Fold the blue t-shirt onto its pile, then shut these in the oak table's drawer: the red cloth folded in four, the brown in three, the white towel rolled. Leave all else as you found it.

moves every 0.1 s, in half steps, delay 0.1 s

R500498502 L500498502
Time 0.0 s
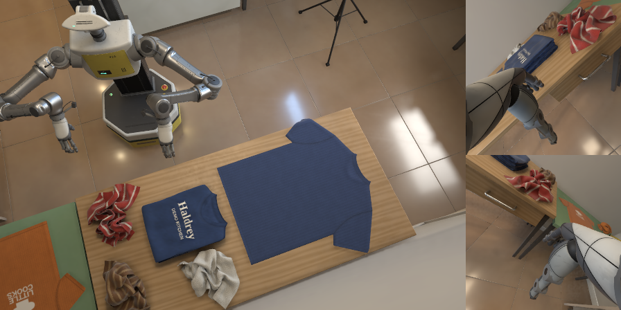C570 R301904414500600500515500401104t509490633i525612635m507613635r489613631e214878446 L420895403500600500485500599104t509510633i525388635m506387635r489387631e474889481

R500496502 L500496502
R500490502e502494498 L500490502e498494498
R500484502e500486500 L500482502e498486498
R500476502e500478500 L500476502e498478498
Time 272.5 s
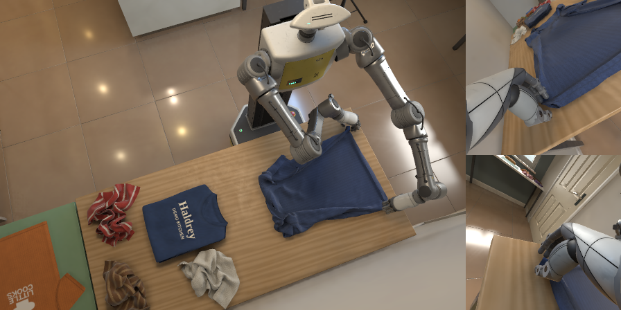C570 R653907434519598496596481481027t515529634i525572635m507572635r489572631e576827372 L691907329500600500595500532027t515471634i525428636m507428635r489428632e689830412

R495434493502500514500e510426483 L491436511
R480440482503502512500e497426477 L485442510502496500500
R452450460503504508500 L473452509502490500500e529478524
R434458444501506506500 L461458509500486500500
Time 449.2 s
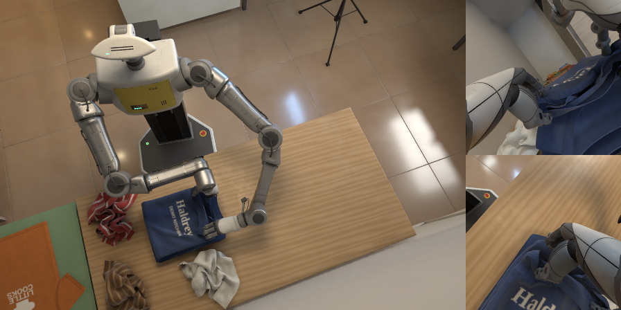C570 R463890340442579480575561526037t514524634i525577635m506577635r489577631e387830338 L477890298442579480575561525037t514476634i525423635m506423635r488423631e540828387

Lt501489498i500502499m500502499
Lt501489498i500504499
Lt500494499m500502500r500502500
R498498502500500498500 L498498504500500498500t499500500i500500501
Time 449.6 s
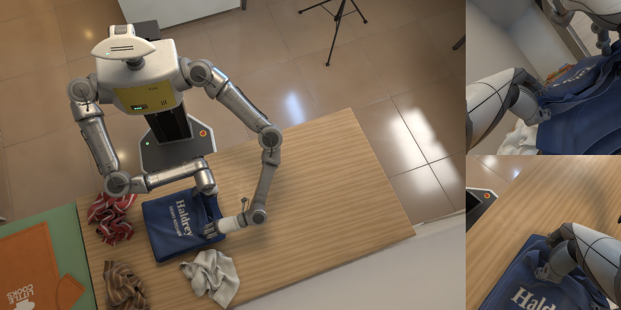C570 R463890340442579480575561526036t514525634i525577635m506577635r489577631e387830338 L477890298442579480575562525025t516465632i525424634m506424634r489425631e540828387

R502496502503500488500 L502496504503500488500t499503501r500502500
R505496505507500477500 L505494505509500477500t499503501r500502500
R505496505510500471500 L507494505511500471500
R505496505510500469500 L507494505510500469500t499501501
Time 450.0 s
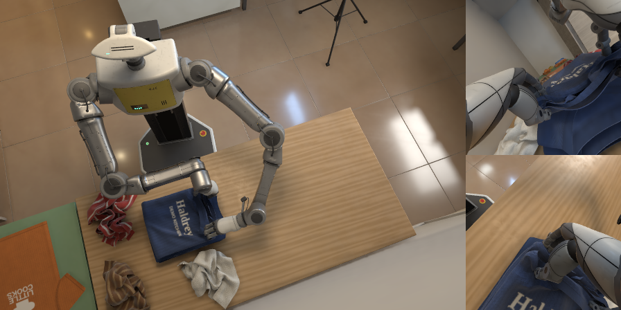C570 R465890341451586483581551528036t514525634i525577635m506577635r489577631e383832337 L479890298451586484581551528027t516468633i525423636m506425635r489428631e542824386

R507496505512500469500 L509494505510500469500m500501500r500501500
R507498505512500469500 L509496507510500469500t500501500
R507498505510500469500 L509496507510500469500r500501500
R507498505510500469500 L507494505512500469500r500501500
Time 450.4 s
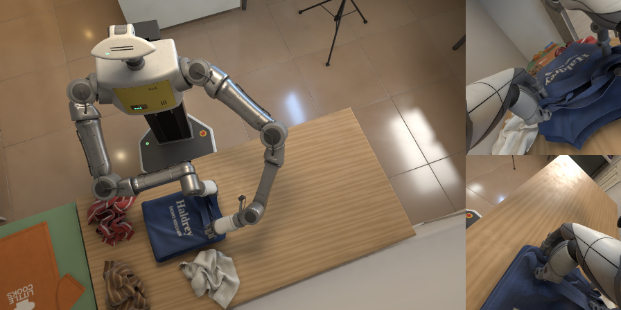C570 R468890342473596491591529531036t514525634i525577635m506577635r489577631e373839337 L482890299473596490590529531028t515469634i525423636m506426635r489429631e542811383

R511500507510500469500 L509494505512500469500
R515500508510500469500 L515496508510500469500
R517500508512500469500 L519496510512502469500t499506501m500497501r500493500
R517500508512500469500 L519496508512500467500
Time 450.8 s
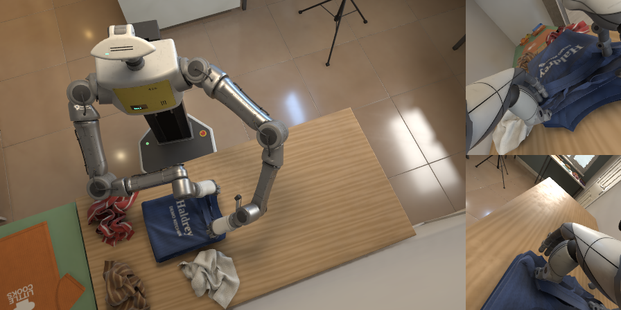C570 R472890343496600498594504533036t514525634i525577635m506577635r489577631e365847340 L486890301495600498594505533028t515469634i525423636m506426635r489430631e539798377

R517500508510500467500 L517498508510500467500t499505500
R517500508510500469500 L515498508510500469500
R521502511507500479500 L523500511509500477500e469468476
R529504513503500488500 L529502511505500489500e487488490
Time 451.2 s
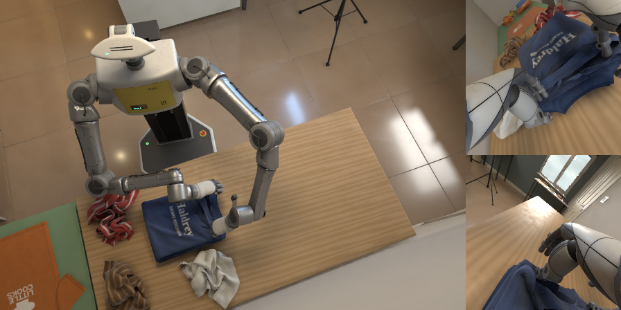C570 R477890345518598506593481532036t514525634i525577635m506577635r489577631e360855345 L491890303518598506593481532035t514475634i525423636m506423636r489423631e532787371

R535506514503500494500 L533504514503502494500e505506505
R537504514500500496500 L535504514e515514512
R533504514500500496500 L535504514500500496500e513512510
R531502514500500496500 L531500514501500494500e509508507
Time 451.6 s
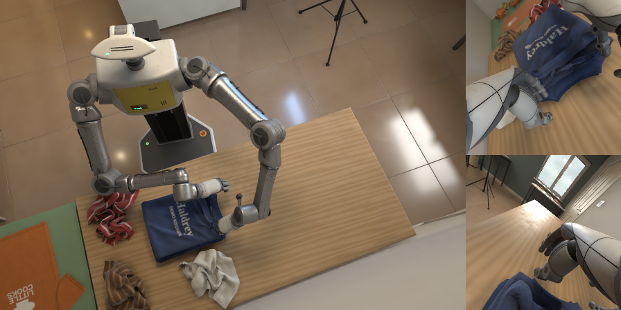C570 R485891348522597508592476532036t514525634i525577635m506577635r489577631e365858348 L500891305522597508592476531035t514475634i525423636m506423636r489423631e533785372

R527484513498500500500 L527482513500500500500
R525460513497500506500 L525462511499500508500
R525450511497500510500 L523450511497500510500
R523452511495500509500 L523452511497500510500
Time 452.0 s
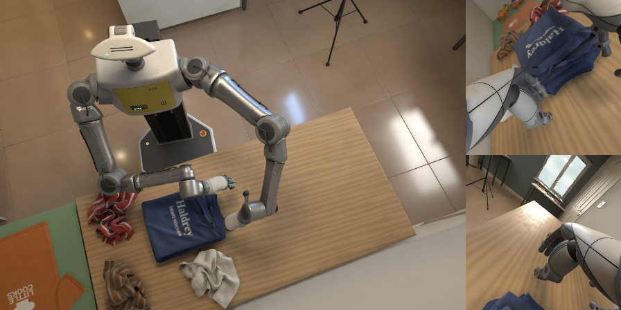C570 R492887350520598507592478532036t514525634i525577635m506577635r489577631e372856347 L506887308520598507592479532035t514475634i525423636m506423636r489423631e538784377

R511468507497500506500 L513468506
L502488502500500502500
hold
R496498500
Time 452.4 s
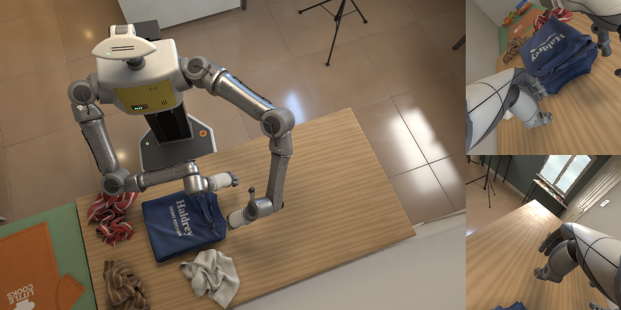C570 R494882351516598506593483532036t514525634i525577635m506577635r489577631e377851345 L509881308517598505593483532035t514475634i525423636m506423636r489423631e541782381

hold
hold
hold
L498498504
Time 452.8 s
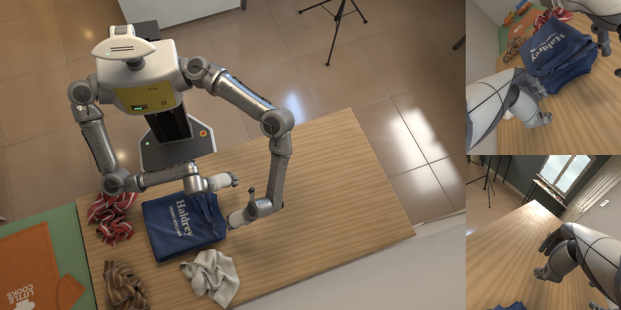C570 R494881351517598506593482532036t514525634i525577635m506577635r489577631e377851345 L509881308517598506593482532035t514475634i525423636m506423636r489423631e541782381

hold
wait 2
R470480498500510502500 L490480497500492502500
R440464493499520506500 L483462490498486502500
R426458493499524506500 L479456487498484502500
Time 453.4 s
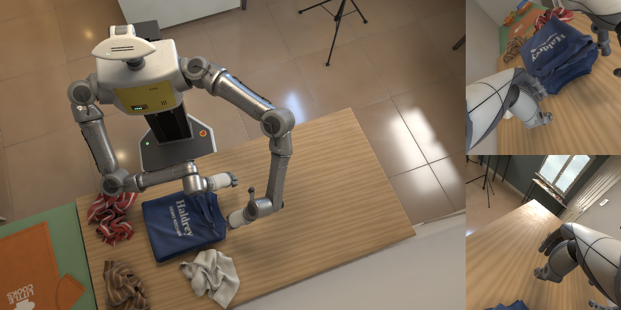C570 R492880350516599505594483530036t514525634i525577635m506577635r489577631e375851345 L508880308516599506593483534035t514475634i525423636m506423636r489423631e541781382

R426458493499522506500 L479458489498482502500
R430458492501522506500 L481458488498482502500
R432458492501522506500 L483458488498484504500
R430460494501522508500 L483460488500484504500
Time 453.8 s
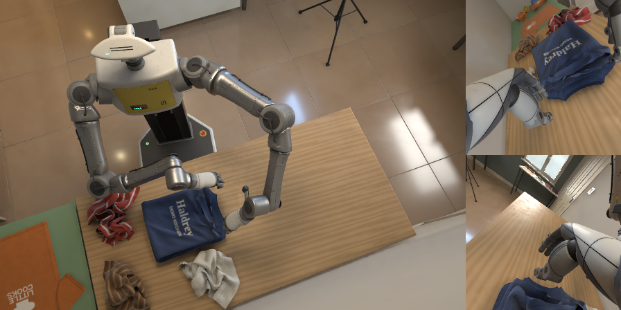C570 R476871348513599503598487512036t514525634i525577635m506577635r489577631e362852343 L504871305514599506587485546035t514475634i525423636m506423636r489423631e541774383

R430458494501522508500 L483458490500482502500
R430458492499522506500 L481458490498482502500
R429458491499522506500 L481458488498484502500
R429460491501522508500 L481458488498484502500
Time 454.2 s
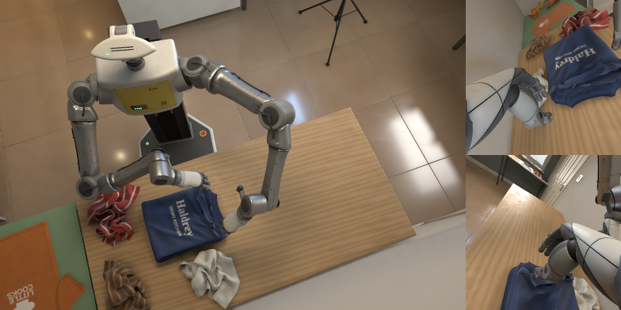C570 R461862346509600501599491495036t514525634i525577635m506577635r489577631e352850341 L501862302511599507581487558035t514475634i525423636m506423636r489423631e539768383

R430458492501524508500 L481458488498484502500e494484499
R430458492501524508500e463482494 L481458490498484502500
R430458492501522508500 L483458490498482502500
R430458494501522508500 L481458488498482502500e488482497
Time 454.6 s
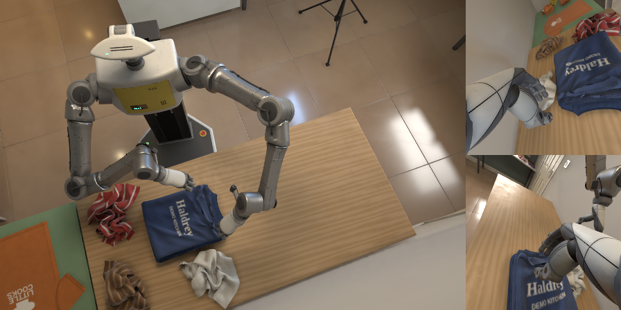C570 R446854343504600500597496478036t514525634i525577635m506577635r489577631e343847340 L497854299508599507573489567035t514475634i525423636m506423636r489423631e538763384

R432460492499520506500 L481460488498484502500e492490497
R458476495500512504500 L489476495500492502500
R486492500
L500498502
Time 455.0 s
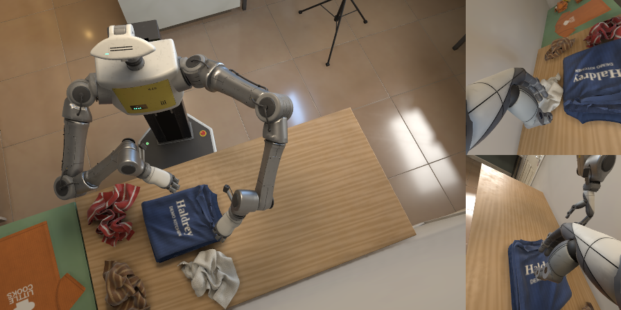C570 R433847342501600500594499465036t514525634i525577635m506577635r489577631e335842338 L494846297506600507566491575035t514475634i525423636m506423636r489423631e536759385

R500498502500500502500
R496500498500500500500t500502500i500498500m500498500r500498500 L493500505
R484520478499496494500t501506500i500495500m500495500r500494500 L473518525503506494500
R473540458495494487500t501509500i500492500m500491500r500491500 L452536547505514491500
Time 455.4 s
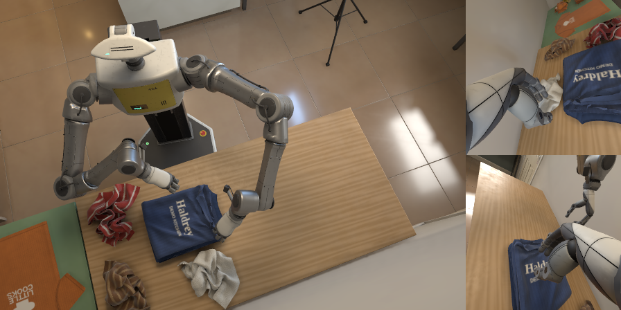C570 R433847341500600500593500464035t514525634i525576635m506577635r489577631e335842338 L494847297506600507566491575035t514475634i525423636m506423636r489423631e536759385

R466550448494494483500t502511500i500490500m500490500r500490500 L443542554507516489500
R466550446494492483500t500502500i500499500m500499500r500495500 L441542553509516489500
R468550446496492483500t501509498i499495499m500498499r500496500 L443546556509516491500
R470550446496494483500t500501500i500498500m500497500 L445546556509516491500
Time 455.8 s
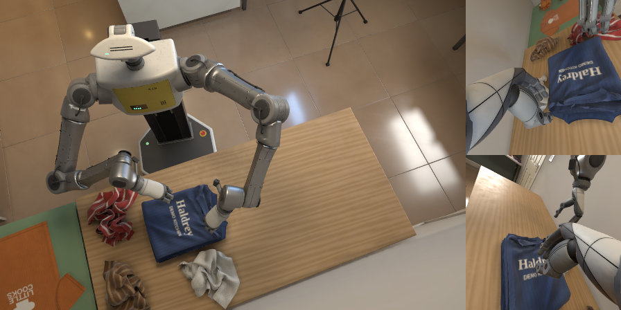C570 R428857330511599497595489470016t516535634i525567635m506567635r489567631e321850347 L483856307514598511572482567035t514475634i525423636m506423636r489423631e532756381

R470550446494494483500t500502500i500498500m500498500r500498500 L447544556509518491500
R470550446494492483500t500508497i500495498m500497499 L445544556507518489500
R468550446494494483500t500500501i500498500m500498500 L445544556507516489500
R468550446494494483500t500504499i500498500m500498500 L445544554507516491500
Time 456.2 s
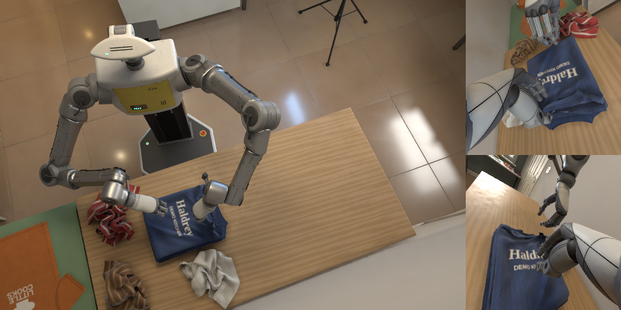C570 R422868318523597495594476476011t517538634i525565635m506566635r489565631e310854357 L472866320523596514579473555035t514475634i525423636m506423636r489423631e523754374

R470550448496494483500t500508497i499496499m500497499 L445546556509516491500
R474550451496494485500t500498500i500500501m500499500 L449546552509516491500
R483556470497496492500t499495502 L468548532505510495500
R495562491i501503501m500501501 L488554513
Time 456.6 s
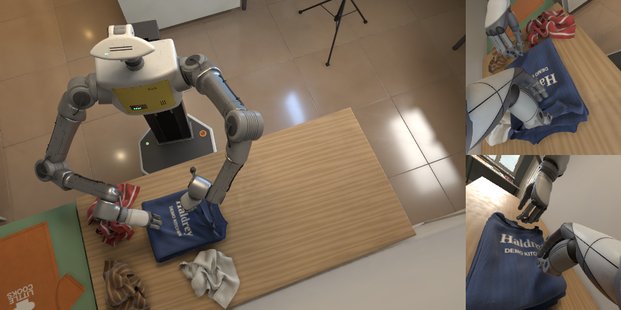C570 R416879306535593493591464482001t518545632i524561634m506563634r489564631e305855362 L460877331532593517582463543035t514475634i525423636m506423636r489423631e509754365

R502564502498500500500 L500556504
R503558504 L505552505
R502534504 L521532509
R502510504 L537512514
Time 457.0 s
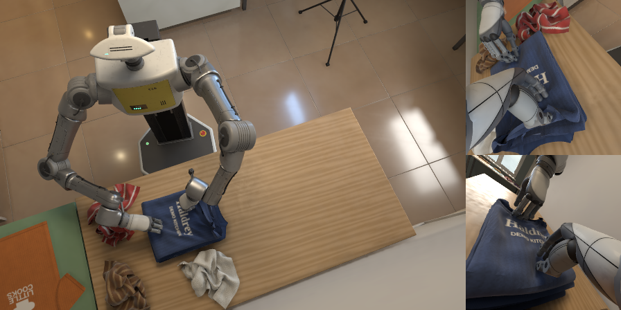C570 R415893304537593493591462483010t516537635i525564635m506564635r489564631e306860365 L459889332533593517583462542035t514475634i525423636m506423636r489423631e505762360

R502502504t500499500 L546502522
L548502520
Rt500498500 L548504518
Rt500498500 L546504520
